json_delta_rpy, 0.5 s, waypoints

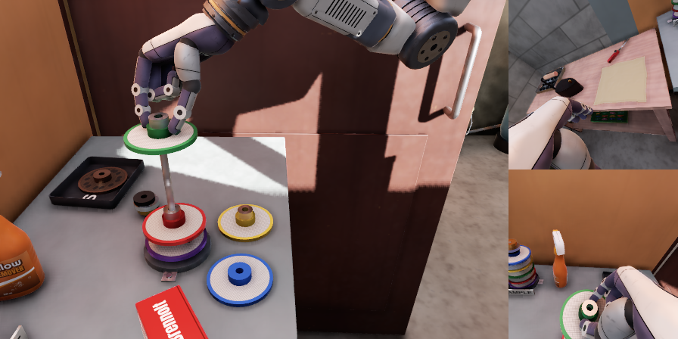R 530 -379 215, 38 23 -90, 55 -83 2, 15, tips 15 26 125, 15 67 125, 7 45 63, -10 43 56, -22 42 51. L 466 208 216, 0 0 -100, -100 0 0, 96, tips 15 12 123, 21 -106 124, 4 -106 125, -13 -107 122, -28 -104 102. Base. Camera 663 61 410, -45 -73 -52, -85 53 -1

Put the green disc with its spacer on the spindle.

{"right": {"position": {"x": 0.3, "y": -0.1, "z": -9.1}, "rotation": {"roll": 0.0, "pitch": -0.3, "yaw": 0.0}, "grip": 0.00, "thumb": {"thumb_x": 1.0, "thumb_y": 15.3, "thumb_z": -4.1}, "index": {"index_x": 2.4, "index_y": -14.4, "index_z": -3.9}, "middle": {"middle_x": 0.0, "middle_y": -0.2, "middle_z": 0.6}, "ring": {"ring_x": -0.4, "ring_y": -0.4, "ring_z": -0.1}, "little": {"little_x": 0.6, "little_y": -0.9, "little_z": 0.6}}, "left": {"position": {"x": 0.1, "y": -0.1, "z": 0.2}}}
